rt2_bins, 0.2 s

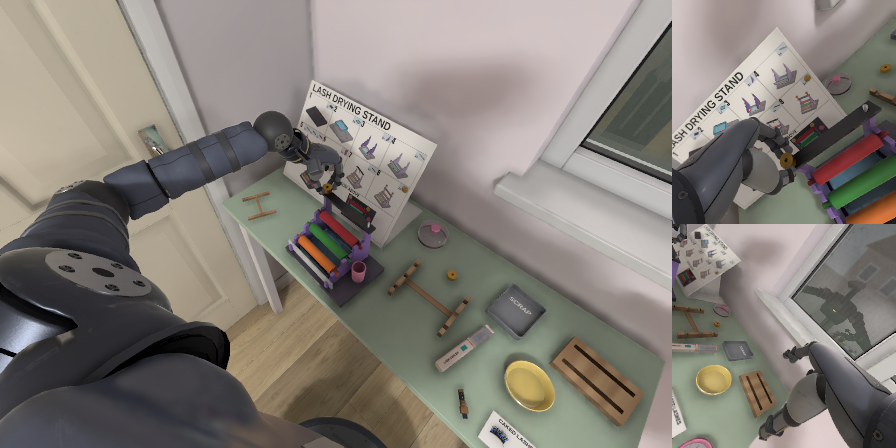R 378 -329 229, 32 12 -94, 88 32 34, 96, tips 15 -12 123, 24 105 125, 7 107 126, -10 40 66, -21 39 60. L 557 355 167, 1 -1 -100, -95 32 -1, 17, tips 15 -31 124, 24 -63 125, 6 -63 125, -10 -42 56, -22 -42 51. Base. Head 33 51. Camera 113 41 703, 52 34 -78, 54 -84 0

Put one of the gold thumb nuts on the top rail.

0 128 128 128 128 128 128 0 128 128 128 128 128 128 128 128 128 128 128 128 128 128 128 128 128 128 130 128 65 248 128 128 128 128 128 128 128 128 128 128 128 128 128 128 128 128 128 128 128 128
